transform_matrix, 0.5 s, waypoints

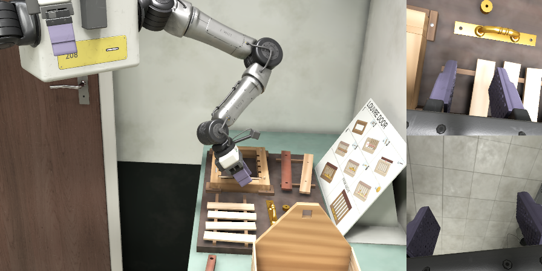R 503 -251 631, 13 6 -99, 93 -36 10, 94. L 372 334 122, 41 42 -81, 76 -64 6, 41. Base. Camera 1348 -591 840, -72 56 -40, 61 79 2
right matrix: 0.352 0.927 0.133 0.503 0.930 -0.362 0.061 -0.251 0.104 0.102 -0.989 0.631; gripper: 0.094
left matrix: 0.495 0.764 0.414 0.372 0.642 -0.643 0.418 0.334 0.585 0.058 -0.809 0.122; gripper: 0.041
base: 0.000 0.000 0.000

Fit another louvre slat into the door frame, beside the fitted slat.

right matrix: 0.352 0.927 0.133 0.503 0.930 -0.362 0.061 -0.251 0.105 0.102 -0.989 0.630
left matrix: 0.520 0.766 0.378 0.393 0.620 -0.643 0.450 0.309 0.588 0.000 -0.809 0.098
